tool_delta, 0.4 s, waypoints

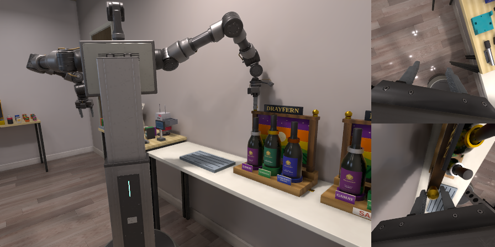R 403 175 1318, 0 100 0, -34 0 -94, 34. L -728 234 1635, -5 94 34, 99 0 12, 66. Base. Camera 542, -1 19 98, 100 4 0

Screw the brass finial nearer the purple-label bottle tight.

R500500498500500558486 L500499500500501501500 B500500500
